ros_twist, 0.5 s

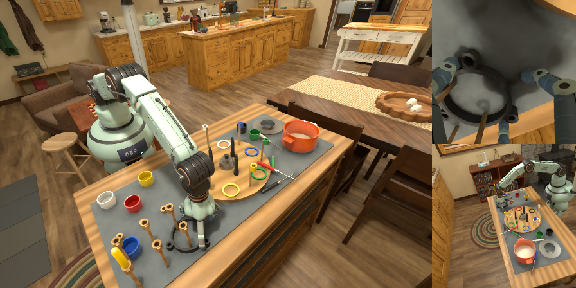R 639 1 27, -3 -3 -100, 92 40 -4, 104, tips 0 -73 146, 31 18 146, -62 35 146. Base. Camera 973 -177 639, -62 49 -61, 65 75 -6

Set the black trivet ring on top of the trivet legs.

twist: {linear: {x: 0.000, y: 0.000, z: 0.000}, angular: {x: 0.00, y: 0.00, z: 0.00}}
gripper: {position: 0.100}
thumb: {thumb_x: 0.000, thumb_y: 0.000, thumb_z: 0.000}
index: {index_x: -0.009, index_y: -0.006, index_z: 0.000}
middle: {middle_x: 0.000, middle_y: 0.000, middle_z: 0.000}
cmd_vel: {linear: {x: 0.000, y: 0.000}, angular: {z: 0.000}}
